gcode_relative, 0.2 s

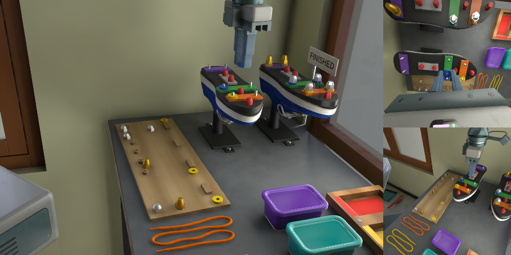R 636 -187 995, 0 -1 -100, -52 -85 0, 18. Base. Camera -107 -527 1229, 76 47 -44, 54 -84 3

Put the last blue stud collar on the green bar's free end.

G91 G1 X10.0 Y-13.1 Z-5.1 A0.0 B0.0 C0.0 S0.0
